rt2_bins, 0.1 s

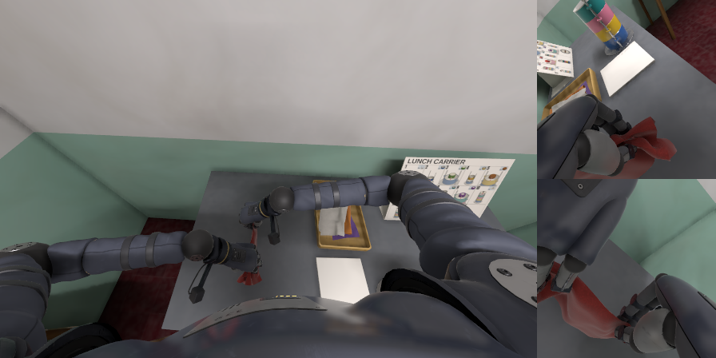R 372 9 145, 4 -6 -100, 21 98 -5, 0, tips 14 39 125, 20 53 126, 4 50 126, -12 47 122, -27 49 110. L 233 41 143, 0 0 -100, 22 98 0, 0, tips 16 -44 122, 21 -58 125, 4 -57 125, -12 -53 122, -28 -55 109. Base. Head -9 54. Camera 122 -11 785, 58 -9 -81, -15 -99 0

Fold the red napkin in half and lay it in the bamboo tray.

0 128 128 128 128 128 128 255 128 128 128 128 128 128 128 128 128 128 128 128 128 128 128 128 128 128 128 128 128 255 128 128 128 128 128 128 128 128 128 128 128 128 128 128 128 128 128 128 128 128
